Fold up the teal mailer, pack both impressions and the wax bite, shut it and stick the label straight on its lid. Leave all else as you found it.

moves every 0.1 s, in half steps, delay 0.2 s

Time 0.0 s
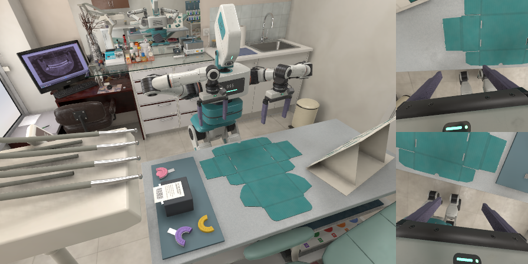C535 R511654487500600500407500463128e437599487 L594658492500600500407500462128e646609543

hold
R500494500 L500494500
R500480500e500482500 L500480500e500482500
R500464500e500464500 L500464500e500464500
R500454500e500456500 L500454500e500454500
R500454500e500456500 L500454500e500456500
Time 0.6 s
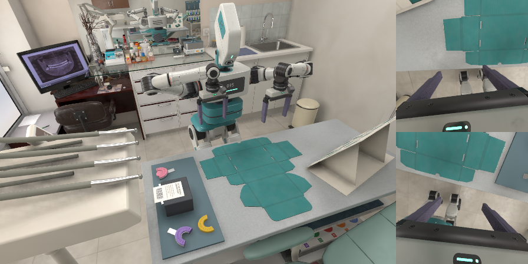C535 R511650487500600500407500463128e437597487 L595654492500600500407500462128e646608543

R500460500e500458500 L500460500e500458500
R500474500e499466498 L500474500e502468499
hold
hold
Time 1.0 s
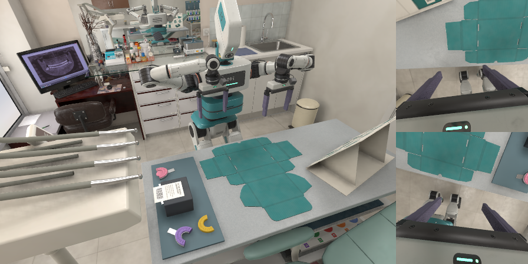C535 R511642487500600500407500463128e437587487 L594646492500600500407500462128e646598543

R500500500
hold
hold
hold
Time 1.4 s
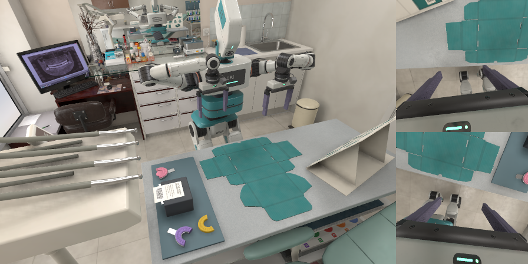C535 R511641487500600500407500463128e437586487 L595645492500600500407500462128e646596543

R503500503502502499500
R507502511505506497500
R516504521509510494500
R523506531514514492500e498500501
R530506542520520489500e499500502
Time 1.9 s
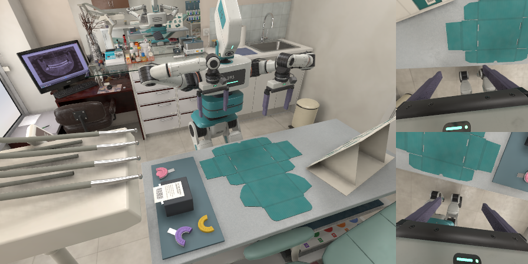C535 R512641488501600501407501464128e437586487 L594645492500600500407500462128e646596543

R536504550526526487500e497500503
R543500559531532485500e496502501
R548494566538540486500e496504501
R556486570544546488500e496504501
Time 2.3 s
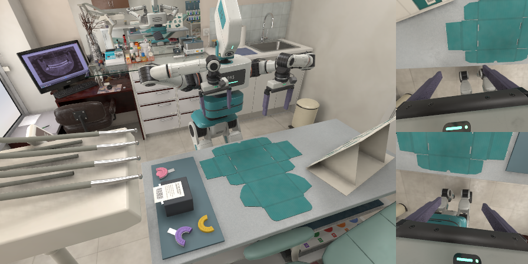C535 R518642497510598515403513480128e437586487 L594645492500600500407500462128e646596543

R563474572551552491500e496502501
R568464571558558493500e496504499
R573452565567562495500e494506500
R578442554574568499500e492506502
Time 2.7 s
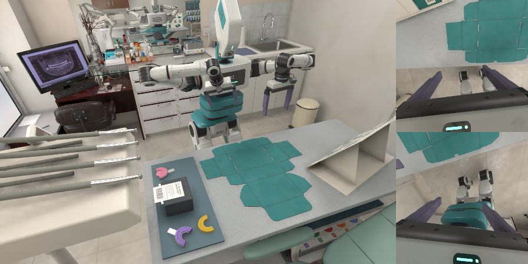C535 R528640510525590536403522513128e437586487 L594645492500600500407500462128e646596543

R583432538580574506500e492508502
R585424517587576510500e492510500
R585422492595578514500e492508500
R581428464602580518500e492508500
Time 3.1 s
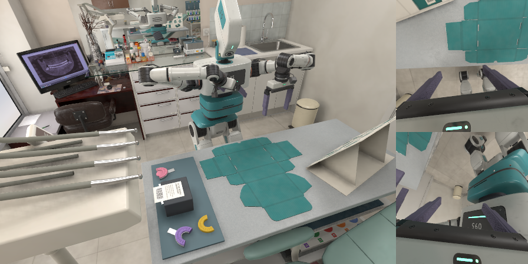C535 R547627524553561558428496570128e436586487 L595645492500600500407500462128e646596543

R578438436609582523500e492508500
R569456407616582525500e494508502
R558478381621584526500e494508502
R546500360618586525500
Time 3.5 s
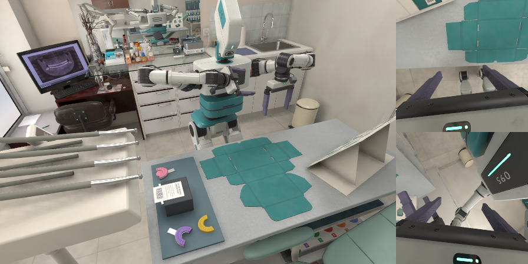C535 R565612517582528551480431570128e435587487 L594644492500600500407500462128e646596543

R532518347611584522500
R519534344598582519500
R506542350583580517500e523490492
R495548365567574519500e528488488
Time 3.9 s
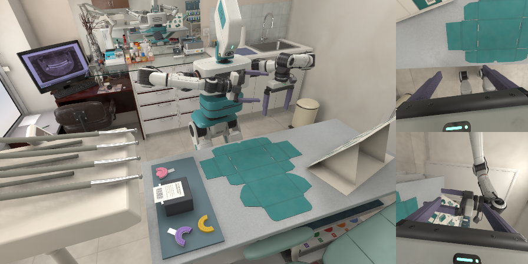C535 R575610493597516516516401500128e435588487 L594645492500600500407500462128e646596543

R484554386558568522500e532484487
R472560410554564525500e536482488
R461566438551560528500e537482490
R453570465549554528500e537482492
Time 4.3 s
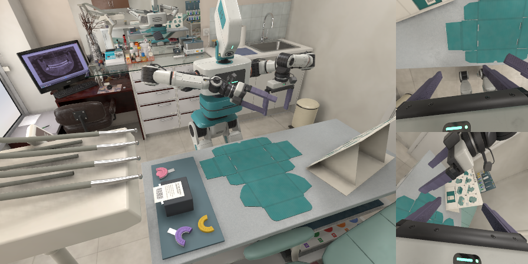C535 R575621459589536471507427432128e441585485 L594644492500600500407500462128e646596543

R449570487547548531500e538482494
R444566509546544531500e536482495
R444558529544538532500e534484495
R443550542540534533500e534486495
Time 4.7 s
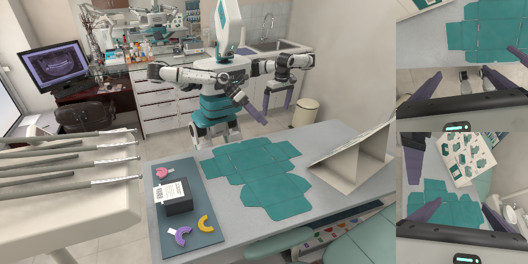C535 R565636451562566459486458411128e449581483 L594645492500600500407500462128e646596543

R445540552538528533500
R449528557535524532500
R452520560532520529500
R456512559530516527500
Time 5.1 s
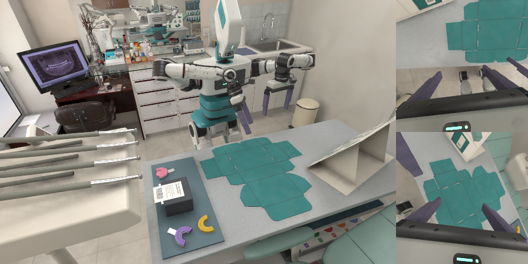C535 R553647459534589470469481407128e455578482 L594645492500600500407500462128e646596543

R462506553525512524500
R470502549520508522500
R474498542517508518500
R478496533514506515500
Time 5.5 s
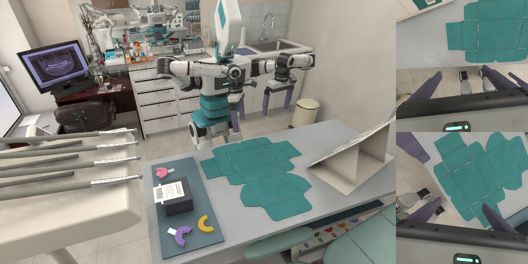C535 R543650472512599488460494409128e460576482 L594645492500600500407500462128e646596543

R485496523511502510500
R491498513505502505500
hold
hold
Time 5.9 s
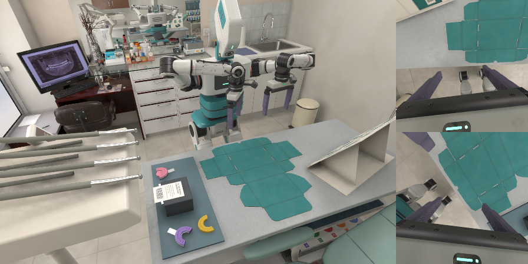C535 R538649479501600499456499410128e463576482 L594645492500600500407500462128e646596543

hold
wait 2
B500500497
B500500491
B500500482
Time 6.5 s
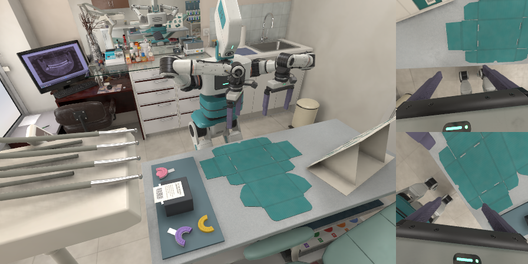C535 R538649480500600499456500410128e463575482 L594645492500600500407500462128e646596543

B500500474
B500500466
B500500459
R498500501 L498500499 B500500452
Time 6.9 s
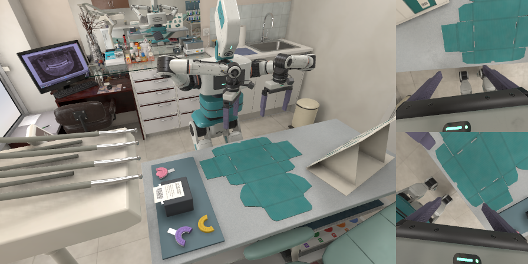C535 R533649479500600499451500413128e458575485 L590645488500600500406500467128e644596537

B500500446
B500500440
B500500435
B500500430
